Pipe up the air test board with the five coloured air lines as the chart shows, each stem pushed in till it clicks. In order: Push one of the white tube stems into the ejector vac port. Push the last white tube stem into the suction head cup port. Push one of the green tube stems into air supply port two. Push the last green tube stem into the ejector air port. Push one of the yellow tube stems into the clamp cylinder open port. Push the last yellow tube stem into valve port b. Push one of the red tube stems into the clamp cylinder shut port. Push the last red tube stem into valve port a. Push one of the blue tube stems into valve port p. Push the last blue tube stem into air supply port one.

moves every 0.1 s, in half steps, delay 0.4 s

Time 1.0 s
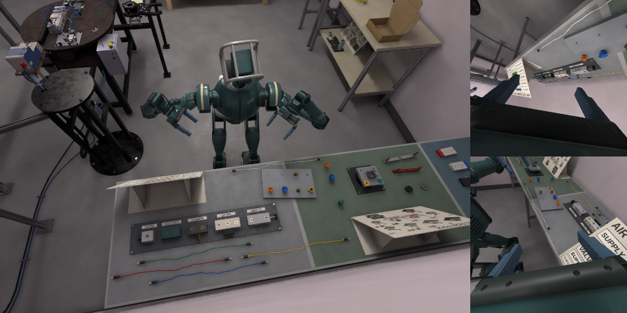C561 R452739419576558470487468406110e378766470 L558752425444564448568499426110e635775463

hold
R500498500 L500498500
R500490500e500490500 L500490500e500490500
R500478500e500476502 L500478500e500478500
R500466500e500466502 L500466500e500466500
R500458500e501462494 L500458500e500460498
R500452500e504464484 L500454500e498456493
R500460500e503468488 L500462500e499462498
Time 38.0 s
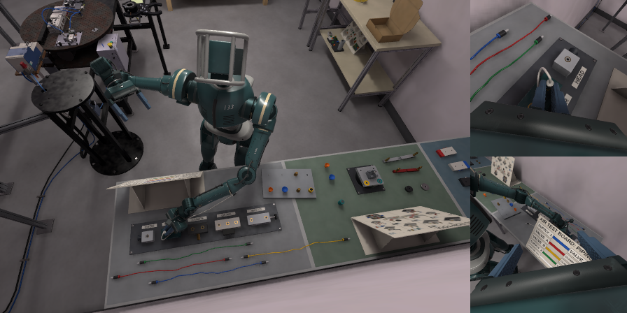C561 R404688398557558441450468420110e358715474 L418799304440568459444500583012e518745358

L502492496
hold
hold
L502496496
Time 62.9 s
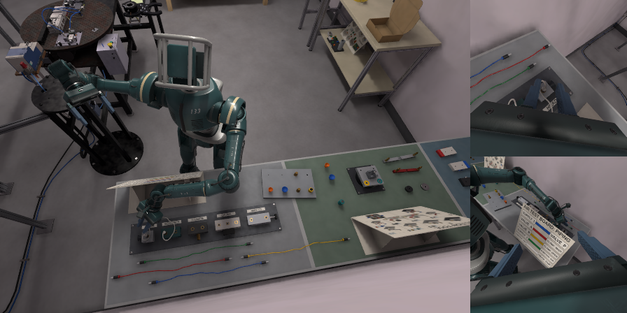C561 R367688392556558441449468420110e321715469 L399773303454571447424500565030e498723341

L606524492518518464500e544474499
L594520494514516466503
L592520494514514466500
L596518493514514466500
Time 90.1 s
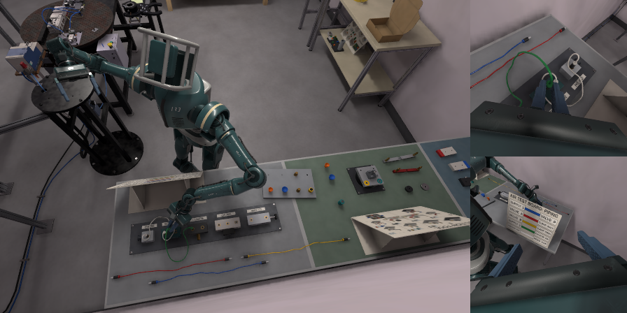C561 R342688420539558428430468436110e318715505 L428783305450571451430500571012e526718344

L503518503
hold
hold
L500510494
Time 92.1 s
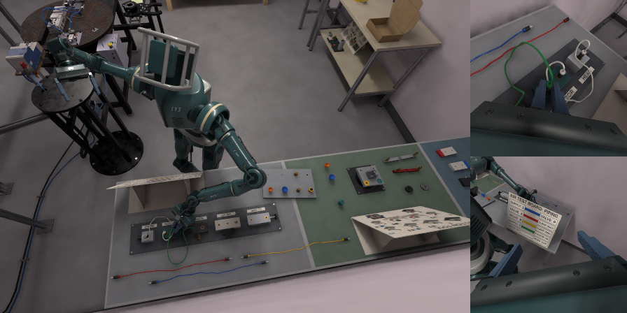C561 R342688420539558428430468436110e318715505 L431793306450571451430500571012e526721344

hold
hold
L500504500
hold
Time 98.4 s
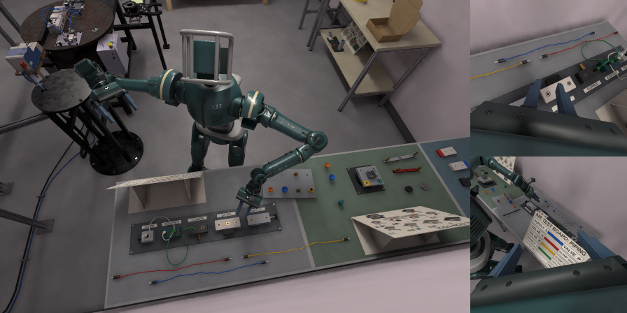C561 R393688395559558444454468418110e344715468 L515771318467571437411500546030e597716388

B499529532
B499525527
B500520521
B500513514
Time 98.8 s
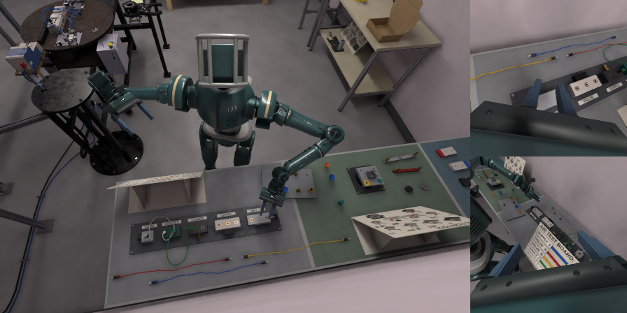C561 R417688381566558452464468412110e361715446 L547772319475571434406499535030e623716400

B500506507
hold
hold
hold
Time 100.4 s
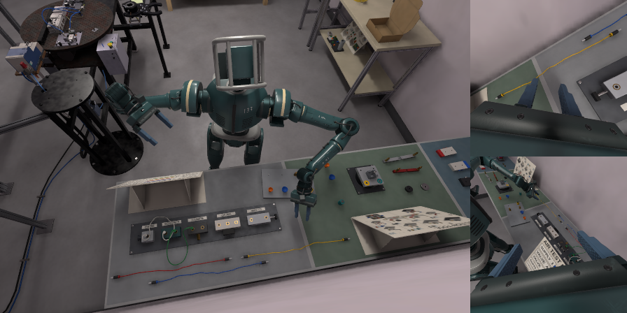C561 R434688373569558457471468410110e371715435 L586776316504570429421546541041e635716407

L555514484514510462506e493496481
L557514484518512460500
L561514485522512459500
L557516486524510463500
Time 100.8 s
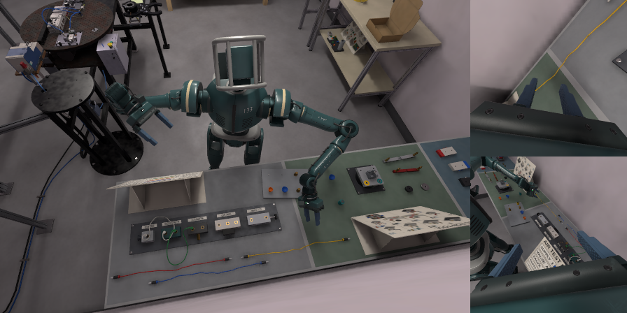C561 R434688373569558457471468410110e371715435 L600779312522569431448569551044e634717405

L553514486523508467503
L555514486527510468500
L561516487531510466500
L559516486533510468500
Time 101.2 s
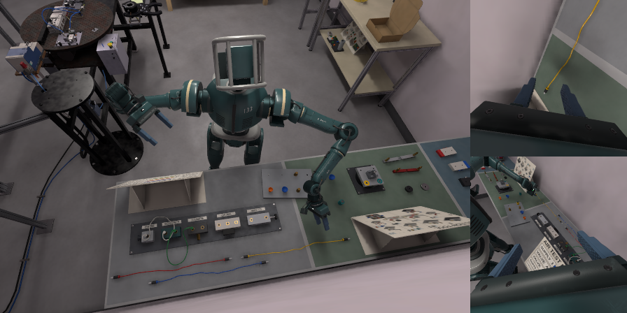C561 R434688373569558457471468410110e371715436 L613783308538568437475573564050e632717400

L552514487532510472500e479496463
L552514487536508477500
L557514486540510478500
L561518487546512478500
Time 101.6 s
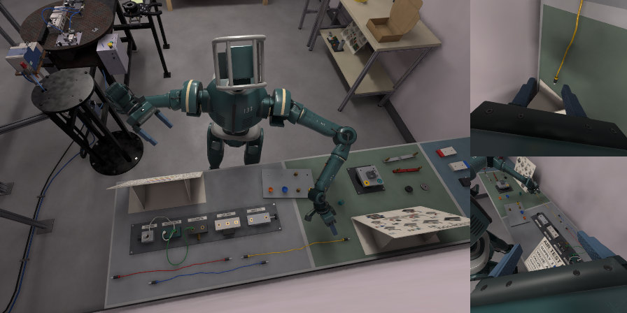C561 R434688373569558457471468410110e371715436 L626786305551568448498562579053e630717395

L560518489547512481500
L554514490543510482500
L544512490537508485500
L525506496521504493500
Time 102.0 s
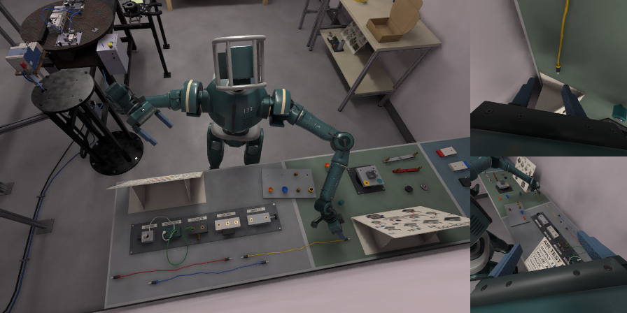C561 R434688373569558457471468410110e371715435 L639790302562570465516532593053e623717385

L508500499506502499500
hold
hold
hold
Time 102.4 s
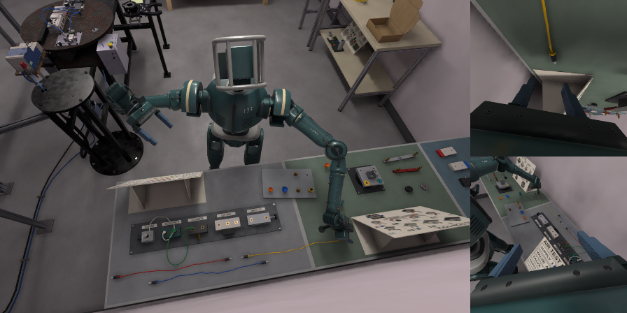C561 R434688373569558457471468410110e371715435 L649793299568571481524503597053e616720377

hold
L497520495500500498475
L495540493
L493550491
L493548491
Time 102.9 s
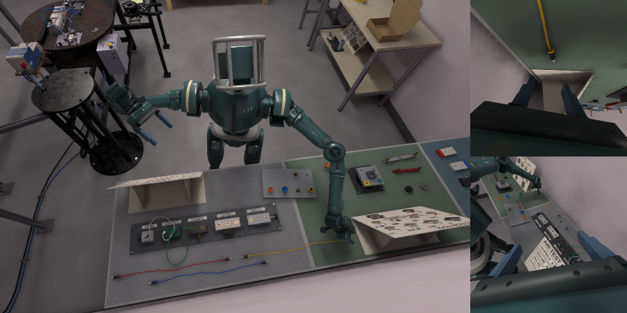C561 R434688373569558457471468410110e371715435 L650793299568571482525500597053e615720377

L495544495
L498538498
L500532500
L498526500500502500500
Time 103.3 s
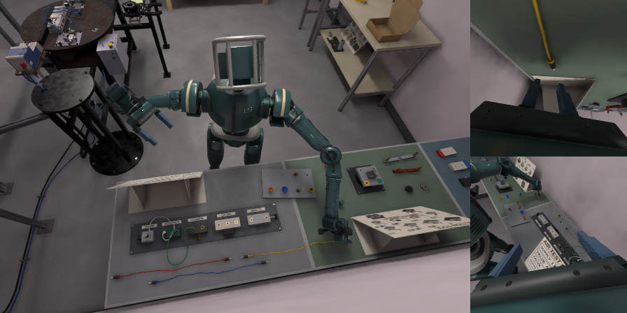C561 R434688373569558457471468410110e371715435 L649801298569570482525500597028e610727373

L500514500
hold
hold
L500504500
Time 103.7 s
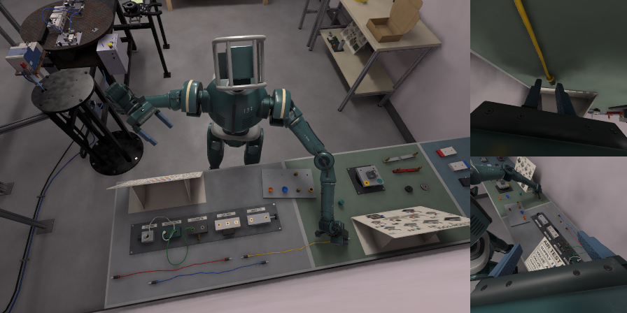C561 R434688373569558457471468410110e371715435 L649809297569571482525500597028e606732372

L500508500
hold
hold
hold
L500506500500500502472
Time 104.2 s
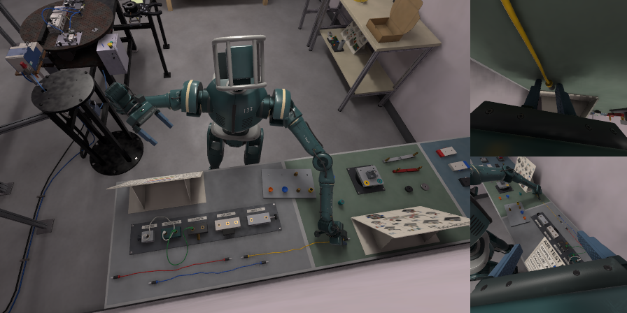C561 R434688373569558457471468410110e371715435 L649810297569570482526500597028e605733371

hold
L501504496
hold
hold
hold
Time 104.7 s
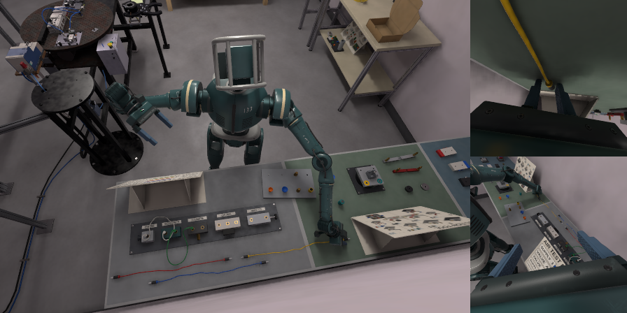C561 R434688373569558457471468410110e371715435 L649810298569570482525500597025e605733371

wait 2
L498488498
L498470498
L502458500e520464503
L502462502
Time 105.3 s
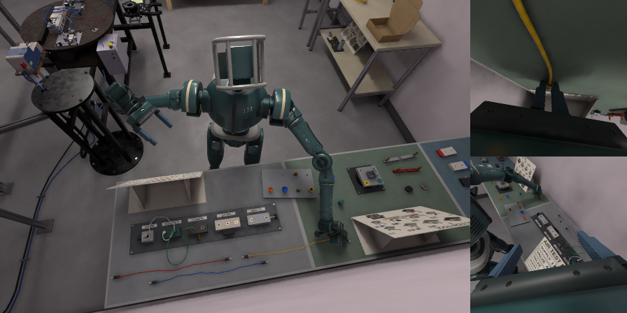C561 R434688373569558457471468410110e371715435 L649810297569571482525500597012e605733371

L500478502
L500494500
hold
hold
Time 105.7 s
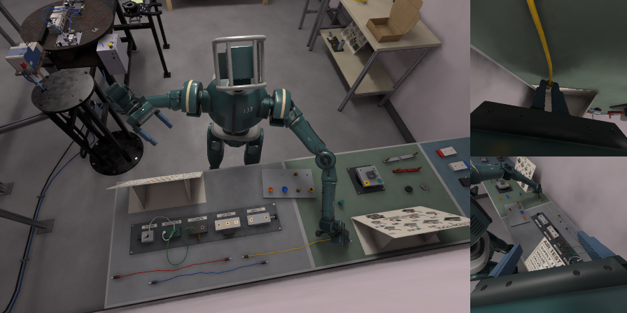C561 R434688373569558457471468410110e371715435 L649805297568571482526500597012e608728372

hold
hold
L500476500
L496450501500500502500
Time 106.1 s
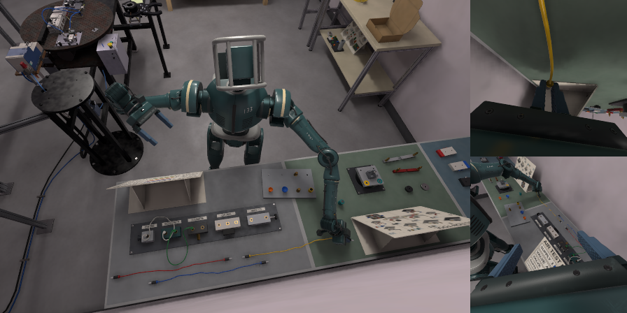C561 R434688373569558457471468410110e371715435 L649802297568571482526500597012e610726373

L481434505495498509500
L460436510489494517500
L433458516481490530500
L410480521474486539500
L406492523474484541500
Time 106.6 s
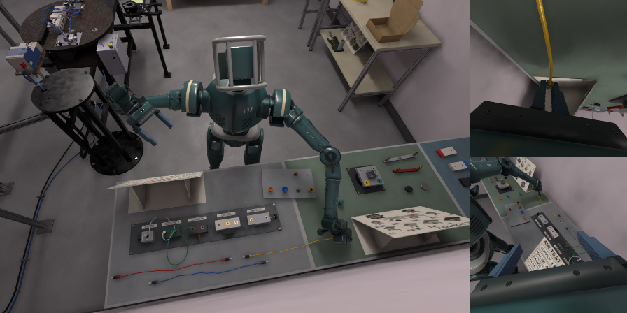C561 R434688373569558457471468410110e371715435 L648797297568571482526501597012e612722374

L410494521478484541500e526488530
L412496519480484541500
L414494520480482540500
L416494520482482538500
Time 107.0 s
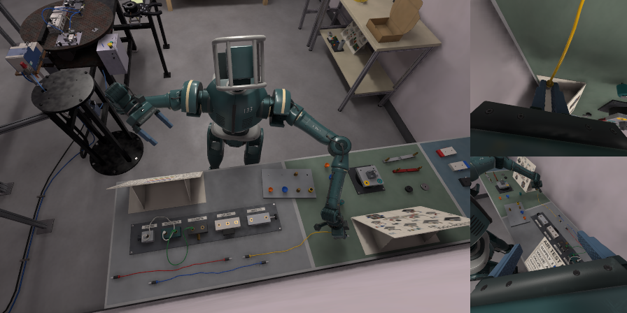C561 R434688373569558457471468410110e371715435 L635787301554580475517518597012e621715383

L416494518484482538500
L416492518484480540500
L416492520486480540500
L418492520488480541500
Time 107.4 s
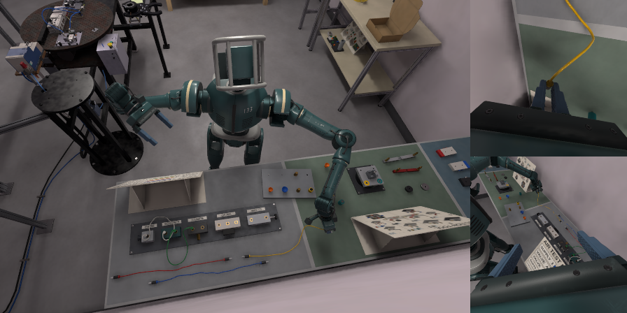C561 R434688373569558457471468410110e371715435 L616785305533588467497536593012e627714390

L420490519488482539500
L416490518488480541500
L414490520490480541500e505500509
L418490520492482541500e503498507
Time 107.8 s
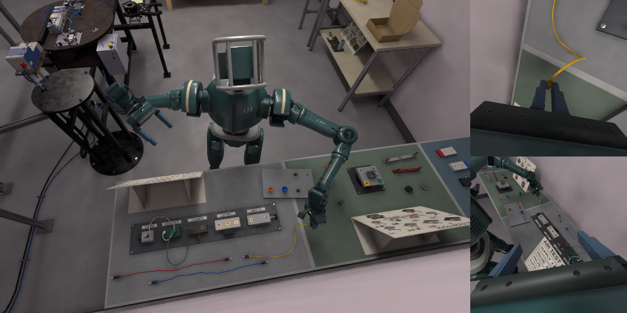C561 R434688373569558457471468410110e371715435 L595784310510591459469542585012e630715395

L420488519494482540500
L418488520496482540500
L410488521496480544500
L401490524497480548500
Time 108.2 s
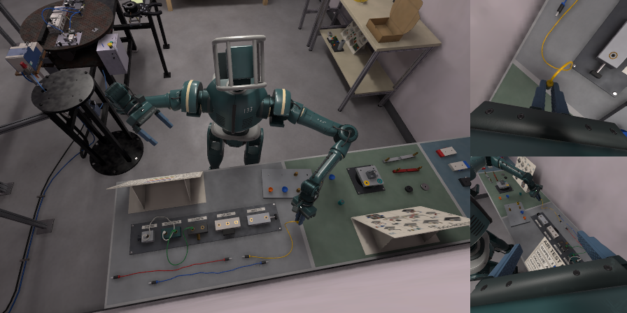C561 R434688373569558457471468410110e371715436 L577781315489587452445535575012e631715397

L403498524497482546500
L433524518499488534500
L464544511499494520500
L488532502
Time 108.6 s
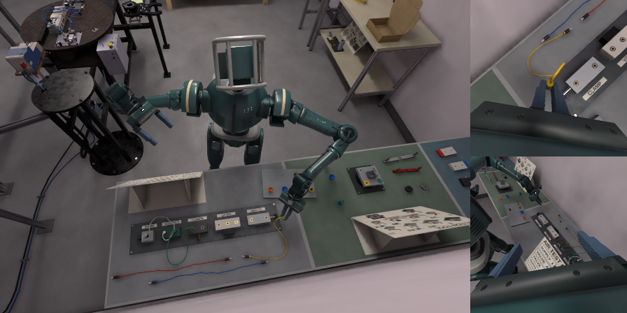C561 R434688373569558457471468410110e371715436 L558779319471579446425517565012e630718397

L498512500500498502500
hold
hold
hold
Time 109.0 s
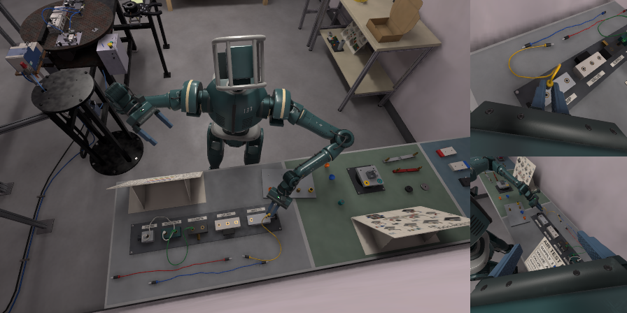C561 R434688373569558457471468410110e371715436 L546783323459571443419501559012e629722395

L503518507
L504536511
L505538509
L501530504
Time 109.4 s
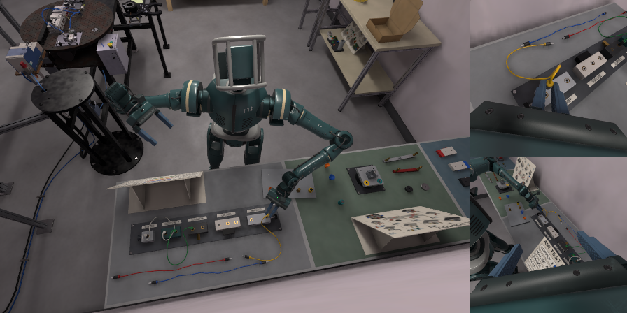C561 R434688373569558457471468410110e371715436 L546784323459570442418500558012e629723395

L502518502
hold
hold
hold
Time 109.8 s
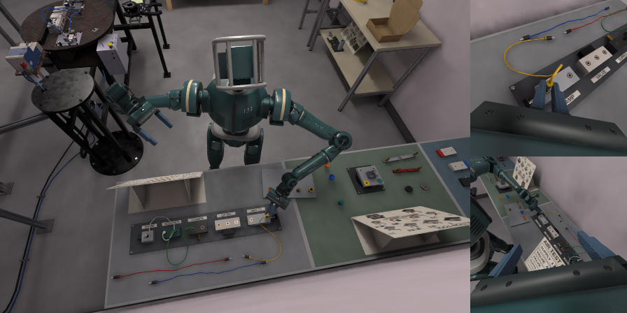C561 R434688373569558457471468410110e371715436 L547791325459570442418500558012e629726395

L498508502
L498516502e497500493
L498518502
L500514500
